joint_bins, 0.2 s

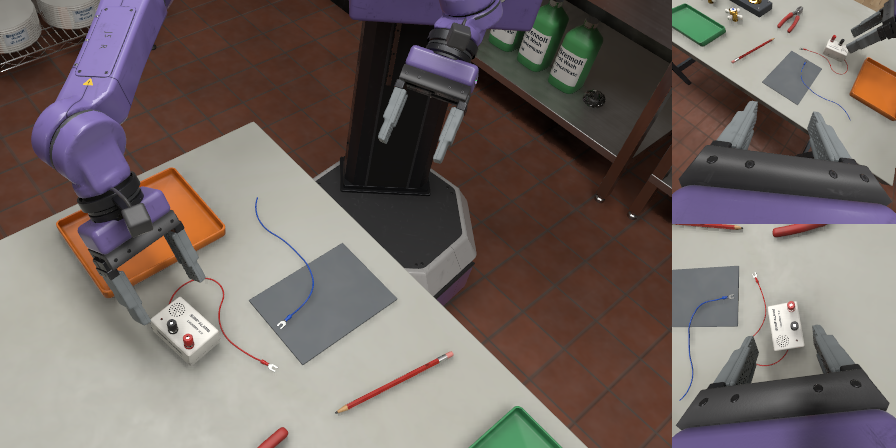R joints 104 40 50 40 128 75 -85, 695 -396 71, 35 39 -85, 74 -67 0, 74. L joints 159 -13 43 115 58 23 120, 487 -87 142, 71 -34 -62, -43 -91 0, 69. Torso joints 649. Camera 1131 -243 758, -63 6 -78, 1 100 7

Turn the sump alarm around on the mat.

129 132 128 130 128 128 126 194 130 125 131 127 133 129 125 188 128
